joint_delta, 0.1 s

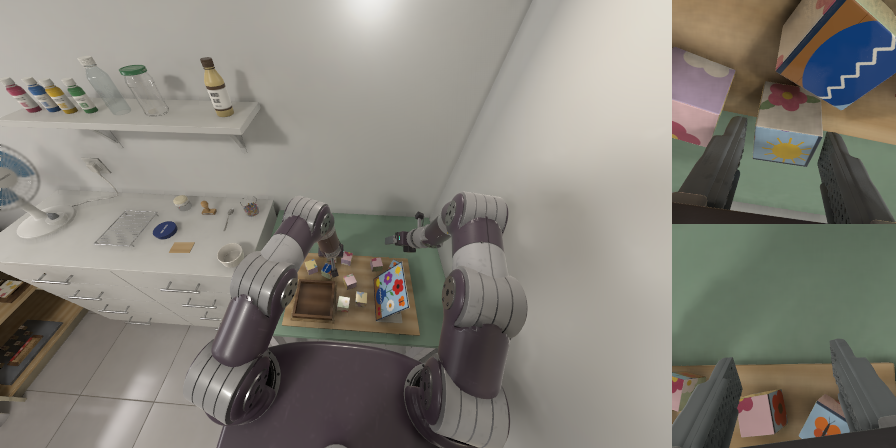R joints 10 49 19 88 97 23 73, 584 -193 132, 47 32 -82, 15 -95 -28, 66. L joints -18 60 16 87 50 -13 -30, 556 69 54, 45 3 -89, -6 100 0, 54. Torso joints 778. Base. Camera 22 5 871, 65 5 -76, 8 -100 0

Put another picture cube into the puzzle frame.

R500500500500499500501500 L501503506491490499509500 B500500500
